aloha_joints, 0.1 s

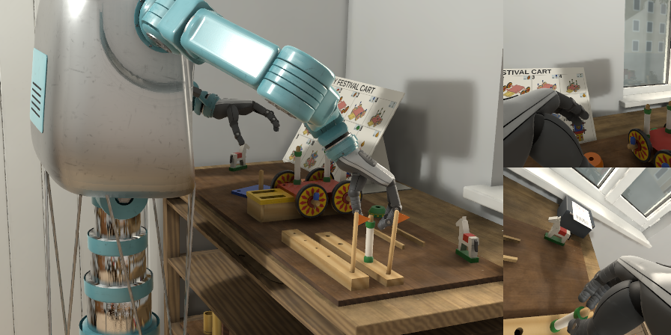R joints 56 70 -83 126 24 -83 107, 404 -354 869, -1 0 -100, 77 -64 0, 26, tips 15 27 125, 21 67 125, 4 67 125. L joints -13 34 11 115 84 -39 -5, 430 258 923, 26 -71 -65, -94 -4 -34, 89, tips 15 5 124, 21 -98 125, 4 -99 125. Torso joints 336. Base. Camera -366 -1599 1307, 38 90 -23, 92 -38 2
[-0.223, 0.591, 0.184, 2.003, 1.461, -0.679, -0.093, 0.93, 0.015, 0.005, 0.124, 0.021, -0.098, 0.125, 0.004, -0.099, 0.125, 0.979, 1.219, -1.442, 2.201, 0.422, -1.449, 1.867, 0.27, 0.015, 0.027, 0.125, 0.021, 0.067, 0.125, 0.004, 0.067, 0.125, 0.336, 0.000, 0.000, 0.000]

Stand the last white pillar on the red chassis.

[-0.223, 0.591, 0.184, 2.003, 1.462, -0.679, -0.093, 0.92, 0.016, 0.005, 0.124, 0.021, -0.099, 0.125, 0.004, -0.099, 0.126, 0.946, 1.198, -1.456, 2.162, 0.381, -1.419, 1.886, 0.17, 0.015, 0.032, 0.124, 0.021, 0.063, 0.125, 0.004, 0.064, 0.125, 0.336, 0.000, 0.000, 0.000]
